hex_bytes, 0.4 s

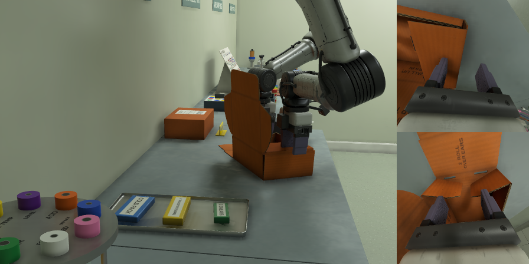R 188 349 1459, -4 100 -1, 95 5 29, 69. L 263 336 1252, -1 100 4, 29 4 -96, 60. Base. Camera 432, 0 23 97, 100 0 0

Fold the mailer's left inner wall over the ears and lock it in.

80080080080080080041680574B9677AE7F37F9A7A800800800
